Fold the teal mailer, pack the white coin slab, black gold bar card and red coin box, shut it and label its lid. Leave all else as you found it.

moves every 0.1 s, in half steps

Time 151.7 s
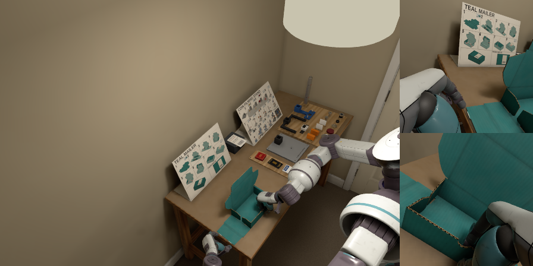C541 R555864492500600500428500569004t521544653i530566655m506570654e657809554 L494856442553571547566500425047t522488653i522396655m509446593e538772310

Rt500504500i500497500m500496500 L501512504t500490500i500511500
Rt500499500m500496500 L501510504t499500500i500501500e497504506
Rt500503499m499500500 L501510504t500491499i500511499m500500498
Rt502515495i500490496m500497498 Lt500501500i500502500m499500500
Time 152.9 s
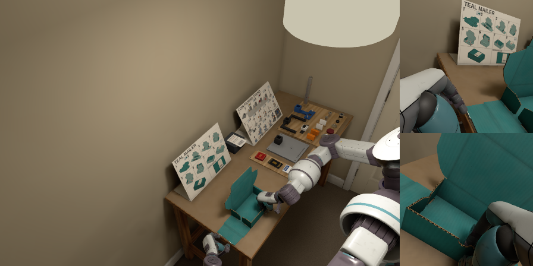C541 R555864492500600500428500569000t521548652i529565654m506566653e657809554 L494858442553571547566500425030t521477653i522407655m509446593e537773311

hold
hold
R501496501496500504500
R504492504491500508500 L501504501
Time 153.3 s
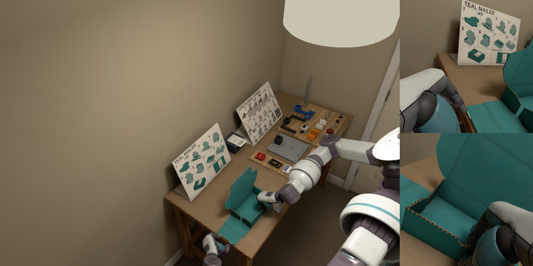C541 R555864492499600499428500569000t521548652i529565654m506566653e658809555 L494858442553571547566500425031t521477653i522407655m509446593e537773311

R507488507487500512500 L505522506
R508484509484500515500 L509542510
R508486509484500515500 L511548512
R507490507487500512500e540498518 L508538509
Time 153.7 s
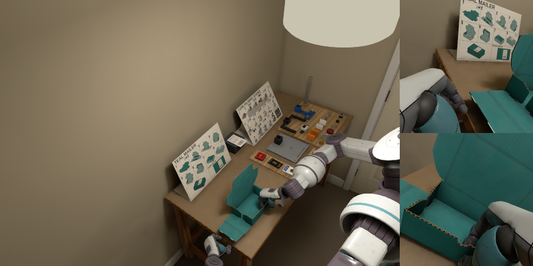C541 R556861493489599488428500569000t521548652i529564654m506566653e667810558 L496866444553571547566500425031t521477653i522407655m509446593e538779313

R503494503 L504520504
R501496501497500503500 L501508501
hold
hold
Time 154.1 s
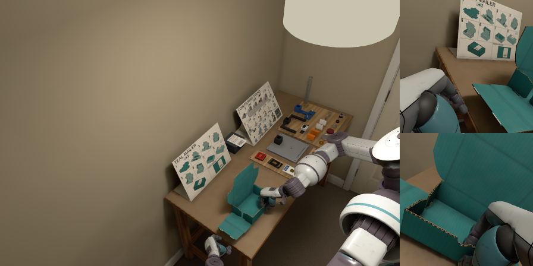C541 R556860493487598486428500569000t521548652i529564654m506566653e669809559 L496868444553571547566500425031t521477653i522407655m509446593e538781313

R500502500
L508500509
L524500524
L538498539
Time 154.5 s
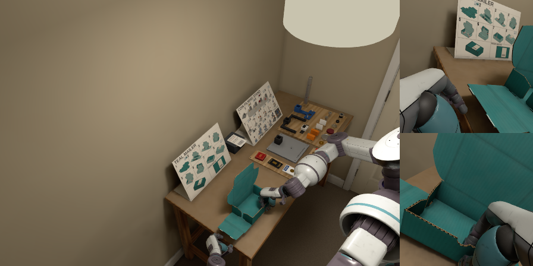C541 R556861493487598486428500569000t521548652i529564654m506566653e669809559 L498868446553571547566500425031t521477653i522407655m509446593e538782314

L540498542
R499502499501500499500 L531496534500506503500
R496506496507500493500 L515496516500514508500
R493512493512500489500 L503484506501522513500
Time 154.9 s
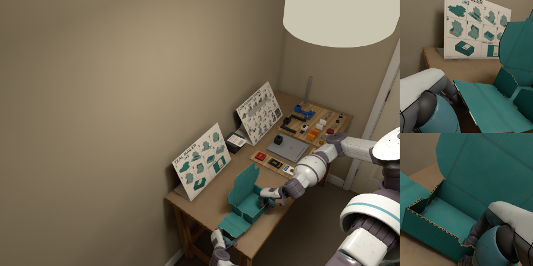C541 R556861493489599488428500569000t521548652i529565654m506566653e668809559 L504867453553572544563501422031t521477653i522407655m509446593e537783316

R492514491515500487500 L500468503501528518500
R493514493513500485500 L503454506502532520500e488486508
R493512493512500486500 L507450510500534521500
R494514497510500491500 L509452513500534518500
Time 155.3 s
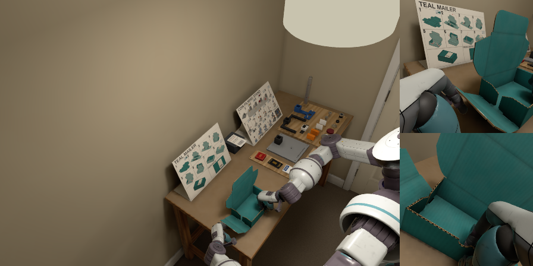C541 R555864492498600497428500569000t521548652i529564654m506566653e659809555 L505860453551579534545509411031t521477653i522407655m509446593e535782317

R497518497 L513454518500532518500
R500516500 L514456522501532518500
L519460526500534521500
L523464531500534521500
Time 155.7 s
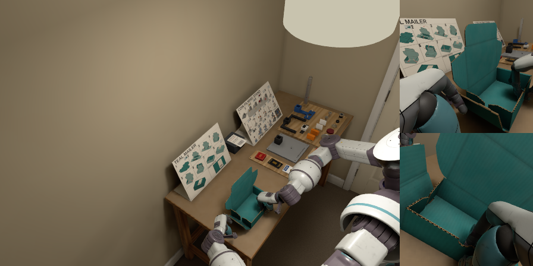C541 R555865492499600500428499569000t521548652i529564654m506566653e658809554 L508850457545586522519514403031t521477653i522407655m509446593e533783321

L524466532500534521500
L524468535499534520500
L525472537499534520500
Ri500477489m500493497 L528476540500536521500
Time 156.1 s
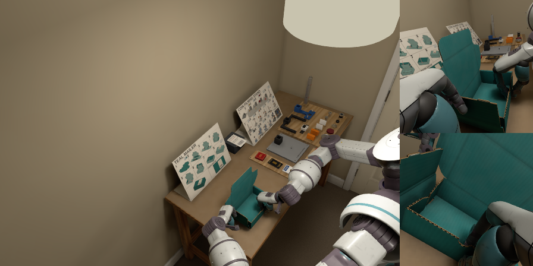C541 R555865492499600500428499569000t521548652i529564654m506566653e658809554 L512845463538592513497515401031t521477653i522407655m509446593e530786328

L529480541500536521500i500499500
R500514500 L530486543500534521500
L532492544499534520500
L529500541499534520500
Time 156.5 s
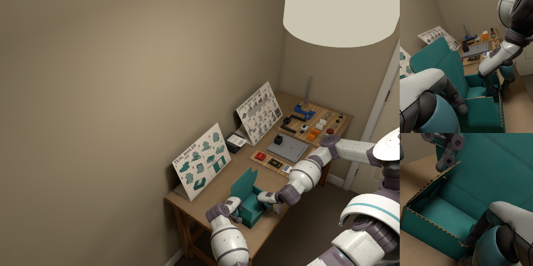C541 R555865492499600500428499569000t521548652i530564654m505566653e657810554 L519843472525597505468513406030t521477653i522408655m509446593e527791338

L525506537499534520500e483518553
L520516531500534521500i499498500e486514547
L516522526500534521500i499497500
L513524523500534521500
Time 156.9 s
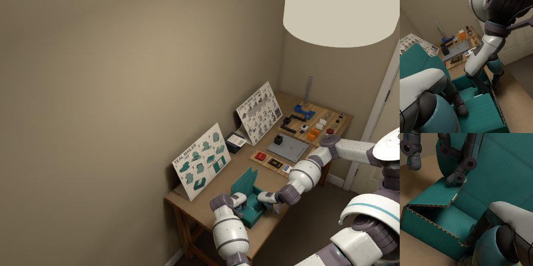C541 R555865492499600500428499569000t521548652i530564654m505566653e657810554 L522845477512599501448508415030t521477653i522409654m509446593e524795348

L512528519499534520500i499496500
L506530513499530517500
L501532507499520511500
L497534500500510506500
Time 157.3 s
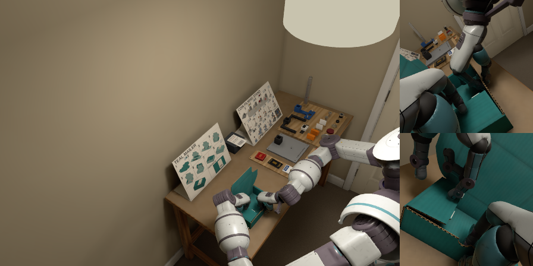C541 R555865492499600500428499569000t521548652i530564654m505566653e657810554 L523851479500600500431500427032t521477653i521405654m509446593e523798354

L497534500
L497534500
L496534498i500501501
L493526495
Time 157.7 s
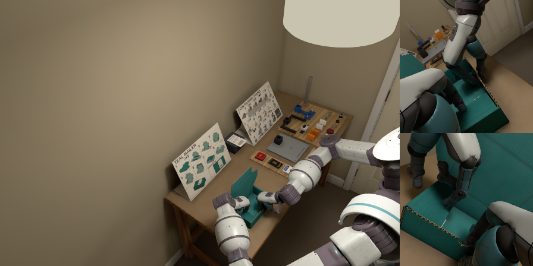C541 R555865492499600500428499569000t521548652i530564654m505566653e657810554 L523857479501600500431500428032t521477653i521405655m509446593e524800355

hold
Li500502500
hold
Li500503500
L499504501t500498500
L503504506500496500500t500495500
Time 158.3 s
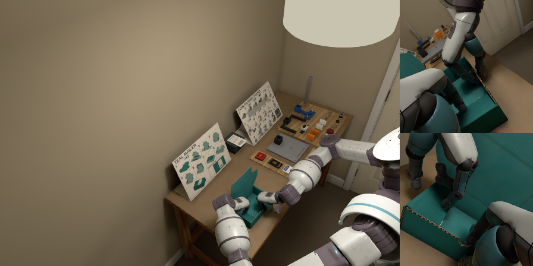C541 R555865492499600500428499569000t521548652i530564654m505566653e657810554 L522858478500600500431500428032t521477653i521405655m509446593e524801354

Rt505529488 L507504510500494500500i500502499
L504508507t500496500
L499512501t500496500
L494514497i500499500
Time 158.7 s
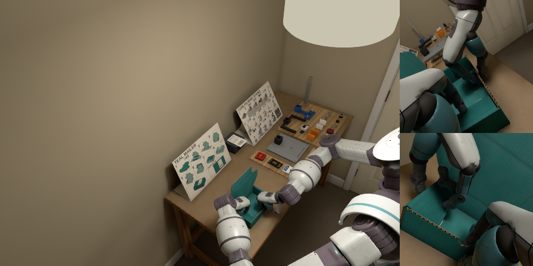C541 R555865492499600500428499569000t521548652i530564654m505566653e657810554 L523859480500600500433501426025t521472653i522408654m509446593e525801355

L494514497t500496500
L494514497t500496500
L496512498t500496500
L496510498t500496500
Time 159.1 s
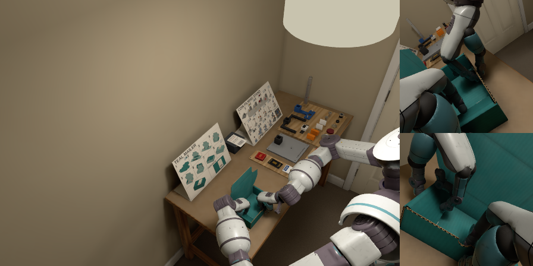C541 R555865492499600500428499569000t521548652i530564654m505566653e657810554 L523861479501600500433501426021t521467653i522407654m509446593e525802354

L496508498t500496500
L497508497
L496506498t500497500
L496504498t500497500i500499500
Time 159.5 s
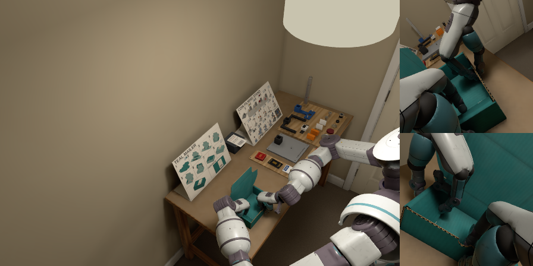C541 R555865492499600500428499569000t521548652i530564654m505566653e657810554 L523862479501600500433501426017t522463653i522406654m509446593e525802354

L496502498t500497500
L496502498t500496500
L496502498i500499500
Lt500501499i500501500
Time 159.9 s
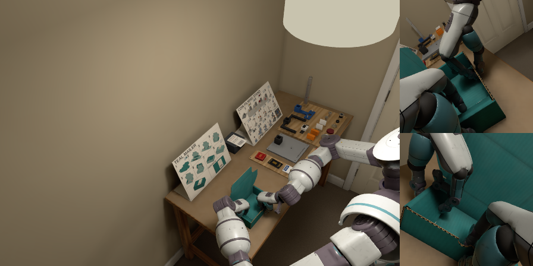C541 R555865492499600500428499569000t521548652i530564654m505566653e657810554 L522862478500600500433501426015t522460654i522404654m508446593e525802354

Lt500496499i501506500m500500498
L497502500m500500497
Lt500496499
L496502498t500496499m500500498
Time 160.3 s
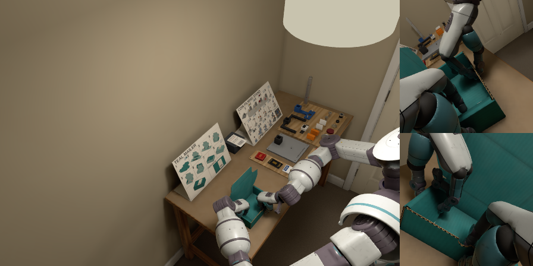C541 R555865492499600500428499569000t521548652i530564654m505566653e657810554 L522862478500600500433501426013t522459653i522406655m509446590e525802353

Li500506499
Lm500500499
L497502500m500500499
Lt500497499
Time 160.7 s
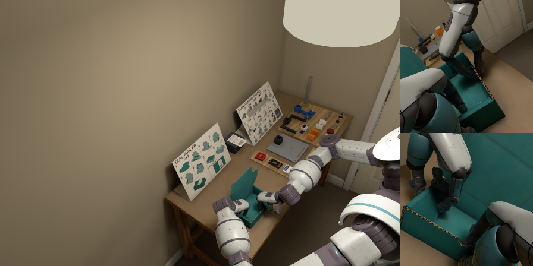C541 R555865492499600500428499569000t521548652i530564654m505566653e657809554 L522862478500600500433501426012t522458653i522407654m509446589e525802353

hold
hold
Lt500496499i501506500m500500499
Li501507500
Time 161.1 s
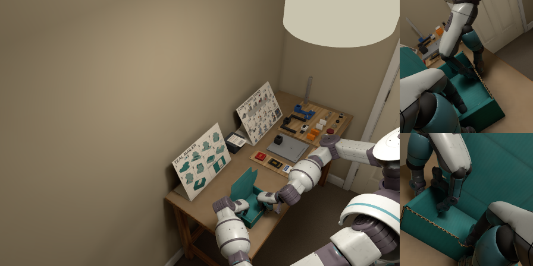C541 R555865492499600500428499569000t521548652i530564654m505566653e657809554 L522862478500600500433500426011t522458652i522407654m509446589e525802353

Lt500495498i501508499
Lt500493498i501509498m500500499
Lt500492498i501509499
Lt501491498i501508499m500500499
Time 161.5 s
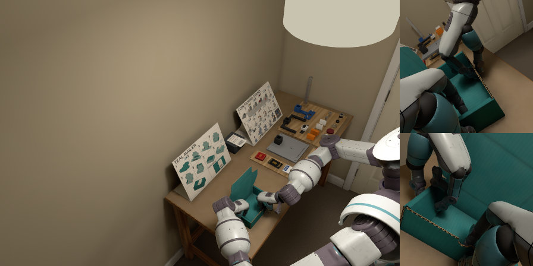C541 R555865492499600500428499569000t521548652i530564654m505566653e657809554 L522862478500600500433500426008t522457652i522411654m509446587e525802353

Lt501490497i501508499m500500499
Lt501488497i501509498m500500499
Lt501488496i501510498m500500499
Lt501487496i501510498m500500499
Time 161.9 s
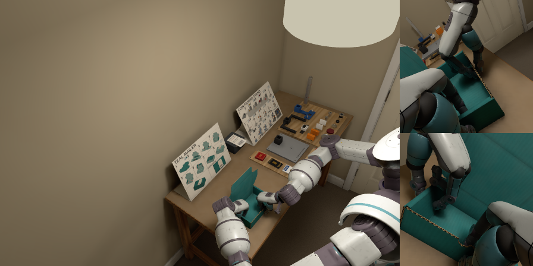C541 R555865492499600500428499569000t521548652i530564654m505566653e657809554 L521862478500600500433500426004t522455652i523415654m509446586e525802353

Lt501486495i501509498m500500499
Lt501484495i501509498m500500499
Li501510498m500500499
Lt502483495i502511498m500500498
Lt502482494i502512497
Li502513497
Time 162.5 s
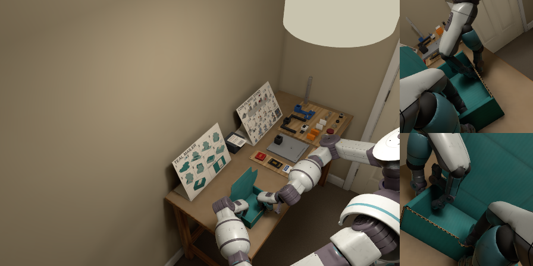C541 R555865492499600500428499569000t521548652i530564654m505566653e658809554 L521862477500600500433500426002t522453652i523417654m509446584e525802353

Lt502480493m500499499
Lt502480492i502515496
Lt502479492
Lt503478491i503516495m500500499
Lt503477491i503517495
Lt503476491i503518495m500500499
Lt503475490i502519495m500500499
hold
L503502503t503474489i503520494m500500499
L500502500507500493500t504473488i504521493
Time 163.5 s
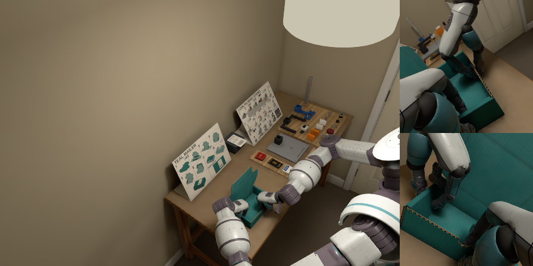C541 R555865492499600500428499569000t521548652i530564654m506566653e658809554 L521862478500600500433500426001t522453652i523417654m509445581e525802353

Ri499476488m501494497 L497502497516500485500
L495502494524500479500t504472487i503523492m500499499
L496502496527500476500e518514475
L496502496527500476500t504473488i504524492m500500498
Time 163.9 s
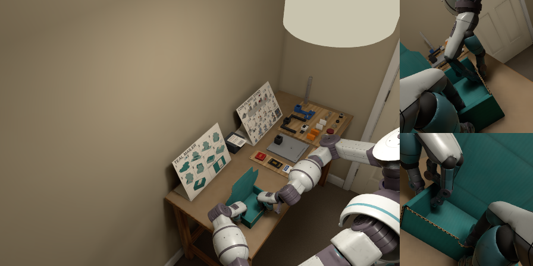C541 R555865492499600500428499569000t521547652i529564654m506566653e658809554 L521862477510599512434515427000t522450651i523418654m509444580e528804349

R499514499499498499500 L496502496525500477500
L499502499516500482500
L501502501t504475489i503521492
hold
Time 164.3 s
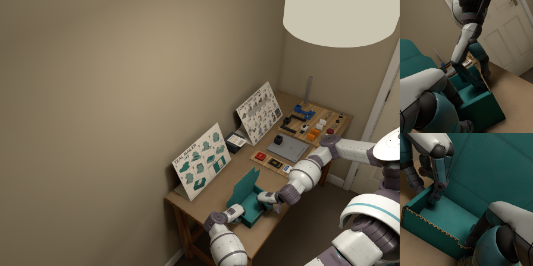C541 R555865492499600500428499569000t521547652i529564654m506565653e658809554 L520862476522594525437534430000t522446650i524423653m509445579e531807346

hold
hold
L510502508490502509500
L512502511478502520500
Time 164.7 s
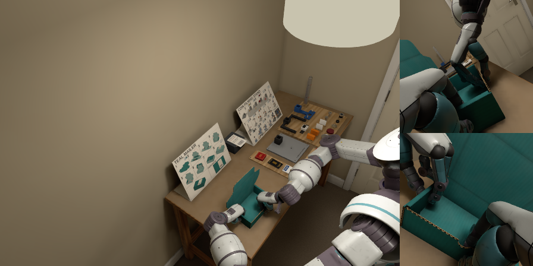C541 R555865492499600500428499569000t521547652i529564654m506565653e658809554 L520862476522594525437533430000t522446650i524422653m509445579e530806347

L515502513472500526500
L516504515469500525500
L516506512469500525500t505474488m500499500
L515506511473502524500
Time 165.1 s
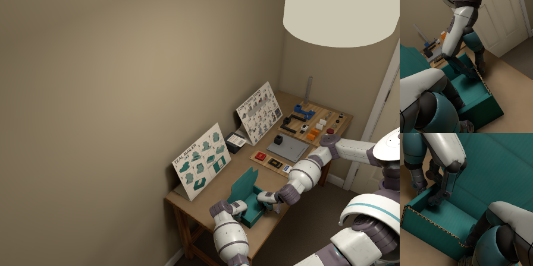C541 R555865492500600500428500569000t521547652i529564654m506565653e658809554 L520862477503600503433504426000t522448651i524425652m509445578e526801352

Rt505531486i499479490m500493496 L511504506490500509500t506472487i503518493
R500514497 L507502502506500495500e500498492
L503502497516500485500
L502500496519502483500
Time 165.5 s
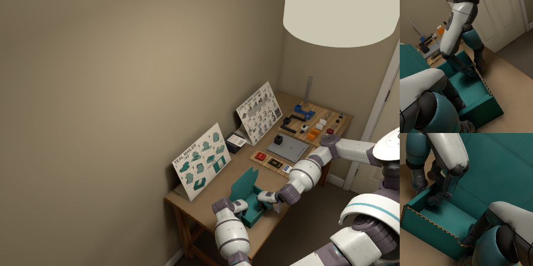C541 R555865492500600500428500569000t522547652i532564654m506565652e658809555 L521862477502600503433503425000t523449651i524425652m509444578e525800352

L502502496521502478500
L499502496524502476500
L497502494528500474500
L497504494527500476500
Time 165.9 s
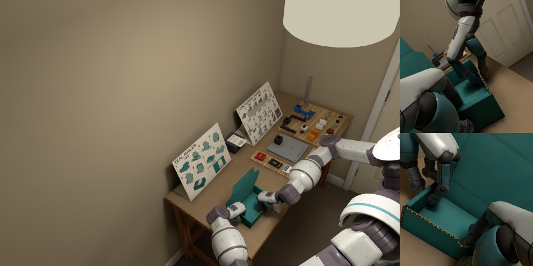C541 R555865492499600500428500569000t522547652i532564654m506565652e658809554 L520862477514598515434521428000t523447651i524424653m509444579e529804347

L500504497518500484500
L501502501t506475488i503521492
hold
hold
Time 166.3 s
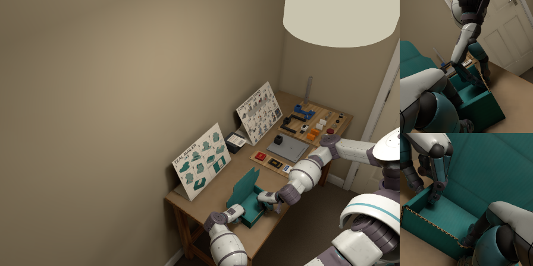C541 R555865492499600500428500569000t522547652i532564654m506565652e658809554 L520862476522594525437533430000t522446651i524422653m509444579e531806346

hold
L507502507488500508500
L511502512476500519500
L513502515470502524500
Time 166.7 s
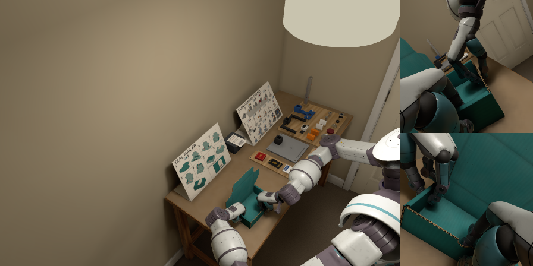C541 R555865492500600500428500569000t522547652i532564654m506565652e658809554 L520862477514598516435521427000t523446651i524423653m509444579e529804348

L515502513472502526500
L516504512470500527500e476478533
L515506511473500524500e479482533
L511504506488500511500t507472487i503518493
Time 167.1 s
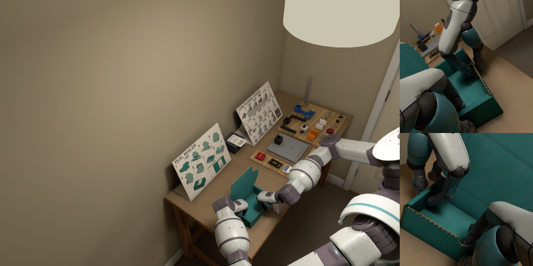C541 R555865492500600500428500569000t522547652i532564654m506565652e658809555 L521862478497600497433496426000t523449652i524425652m509444579e524799354

L506502500506500495500
L503502497515500484500
L502502496519502480500
L502502496522502477500
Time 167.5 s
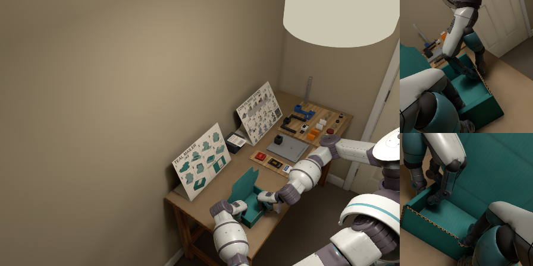C541 R555865492500600500428500569000t522547652i532564654m506565652e658809555 L521862477505600506433507426000t523448652i524425652m509444579e525800351

L500502494525502477500
L499502496527500476500
L497504494525500477500
L499504499518500484500
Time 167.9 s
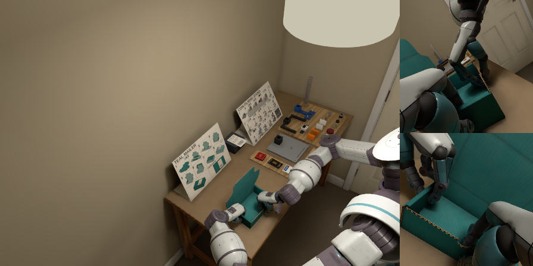C541 R555865492499600500428500569000t522547652i532564654m506565652e658809555 L520862476521595524436532430000t523446651i524422653m509444579e529804347

L501502501
L503500503502500496500t507475488i504522492
hold
hold
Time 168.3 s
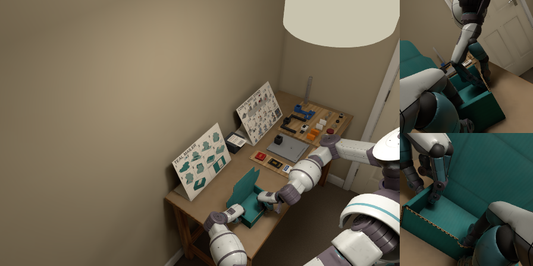C541 R555865492499600500428500569000t522547652i532564654m506565652e658809554 L520862476522594525437534430000t523446651i524422653m509444579e530806346

L507502505491500508500t506478490i502519493
L511504509482500516500t506485494i501513496
L512504511475500520500t505489496i500509498e478474520
L512506511475500520500t505491497i500505499e479476524
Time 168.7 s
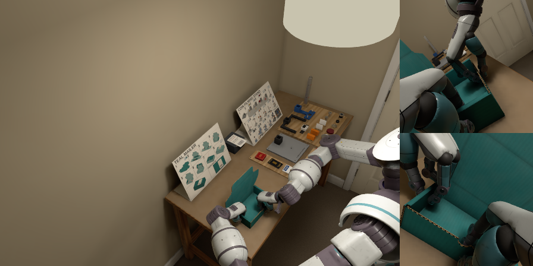C541 R555865492500600500428500569000t522547652i533564654m506565652e658809555 L520862477512598513434518427000t523448652i524423653m509444579e528803348

L512508511473502521500t505492497i499502499e479482527
L514510509476502521500t504493498i499500500e483490529
L512518508485500513500t504494498i499499500
L507522505494500505500t503494498i499497500
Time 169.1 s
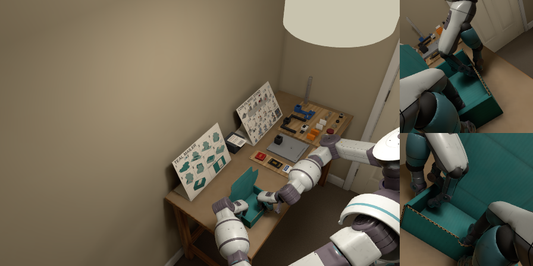C541 R555865492500600500428500569000t522547652i533564654m505565652e658809555 L521864478500600500433500426000t524451652i524423653m509444578e524799353

L506528503t499494498i500500499
L504526502i500500499
L504530502t498493498i500501500
L503532500i500499501m500501502
